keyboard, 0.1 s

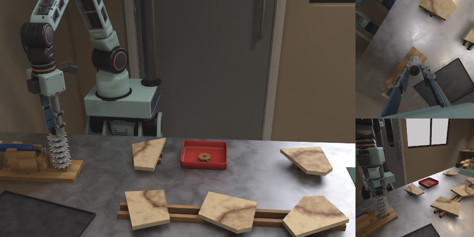R -380 572 1003, -1 100 -1, 75 0 -66, 38. Camera 743, -1 48 88, 100 2 0

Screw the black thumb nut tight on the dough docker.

> x38
